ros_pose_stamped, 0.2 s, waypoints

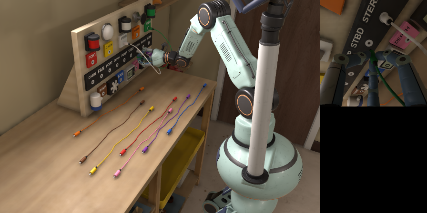R 628 -282 169, 97 0 -24, -24 0 -97, 8, tips 0 -14 145, 10 6 144, -9 4 143. Base. Camera -104 1043 877, 34 -76 -56, -90 -44 4
pose: {position: {x: 0.6282, y: -0.2824, z: 0.1689}, orientation: {x: -0.557, y: 0.558, z: -0.435, w: 0.435}}
gripper: {position: 0.0080}
thumb: {thumb_x: 0.0000, thumb_y: -0.0141, thumb_z: 0.1449}
index: {index_x: 0.0098, index_y: 0.0064, index_z: 0.1443}
middle: {middle_x: -0.0093, middle_y: 0.0043, middle_z: 0.1432}
base: {forward: 0.0000, left: 0.0000, turn_left: 0.000}

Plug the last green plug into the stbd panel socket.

pose: {position: {x: 0.6295, y: -0.2828, z: 0.1689}, orientation: {x: -0.557, y: 0.558, z: -0.435, w: 0.435}}
gripper: {position: 0.0228}
thumb: {thumb_x: 0.0000, thumb_y: 0.0119, thumb_z: 0.1279}
index: {index_x: -0.0212, index_y: -0.0126, index_z: 0.1173}
middle: {middle_x: 0.0197, middle_y: -0.0117, middle_z: 0.1182}
base: {forward: 0.0001, left: 0.0000, turn_left: 0.000}
